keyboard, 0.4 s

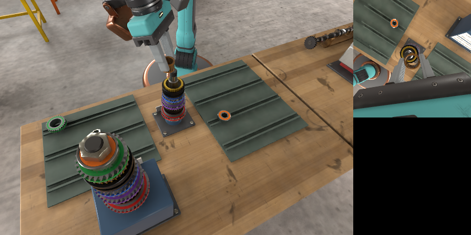R -19 297 378, 30 95 -11, -34 0 -94, 34. Camera 559, 1 82 58, 100 -1 0

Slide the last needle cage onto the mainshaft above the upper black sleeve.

> d8 f1 w4 x7
